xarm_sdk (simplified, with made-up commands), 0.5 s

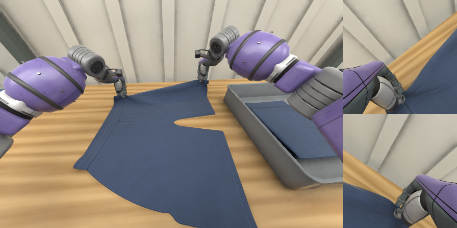R 728 -246 878, 4 -1 -100, 99 -10 4, 1, tips 17 42 123, 21 59 126, 4 57 125, -12 53 122. L 700 146 842, 2 0 -100, -99 15 -2, 0, tips 16 -43 122, 19 -58 125, 4 -57 125, -12 -53 122. Base. Head -9 43. Camera 210 -13 1151, 72 -11 -68, -15 -99 0
right.set_servo_cartesian([728.4, -246.4, 877.5, 177.8, 0.4, 84.4])
right.set_gripper_position(7)
right.move_thumb(17.0, 41.9, 122.6)
right.move_index(20.9, 58.8, 125.6)
right.move_middle(4.4, 56.7, 124.8)
right.move_ring(-12.2, 52.6, 121.9)
left.set_servo_cartesian([699.8, 146.3, 842.1, -178.8, -0.1, -98.8])
left.set_gripper_position(0)
left.move_thumb(15.6, -43.5, 122.0)
left.move_index(19.2, -57.7, 125.0)
left.move_middle(4.2, -57.3, 124.7)
left.move_ring(-12.2, -53.0, 122.0)
base.move(0.0, 0.0, 0.0)
head.move(-8.7, 43.1)

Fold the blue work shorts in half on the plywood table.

right.set_servo_cartesian([693.6, -240.4, 928.6, 175.5, 0.1, 84.3])
right.set_gripper_position(0)
right.move_thumb(19.5, 68.9, 109.5)
right.move_index(19.5, 39.0, 117.6)
right.move_middle(4.9, 48.3, 121.0)
right.move_ring(-12.2, 51.6, 121.9)
left.set_servo_cartesian([685.6, 149.0, 865.9, -177.6, -0.1, -97.6])
left.move_thumb(19.4, -68.5, 109.1)
left.move_index(19.6, -40.0, 117.6)
left.move_middle(4.2, -48.3, 120.7)
left.move_ring(-12.1, -52.0, 122.0)
base.move(-0.2, -0.1, 0.0)
head.move(-8.8, 43.1)
